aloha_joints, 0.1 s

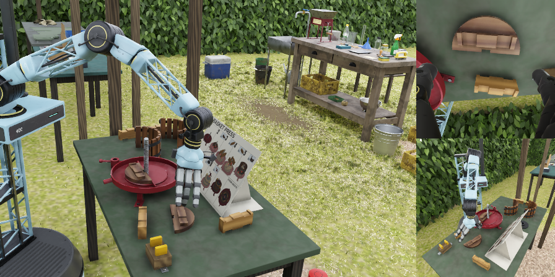R joints -11 58 -19 69 14 65 51, 851 -6 143, -17 -6 -98, 51 -86 -4, 149, tips 0 -87 176, 30 124 157, 0 85 178, -30 123 159. Torso joints 533. Base. Camera 1347 -1261 909, -28 88 -38, 94 33 6
[-0.197, 1.015, -0.340, 1.211, 0.247, 1.133, 0.895, 0.98, 0.000, -0.087, 0.176, 0.030, 0.124, 0.157, 0.000, 0.085, 0.178, -0.030, 0.123, 0.159, 0.533, 0.000, 0.000, 0.000]

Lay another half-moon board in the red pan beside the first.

[-0.201, 1.101, -0.347, 1.145, 0.234, 1.155, 0.938, 0.98, 0.000, -0.087, 0.176, 0.030, 0.123, 0.157, 0.000, 0.085, 0.179, -0.030, 0.125, 0.156, 0.534, 0.000, 0.000, 0.000]
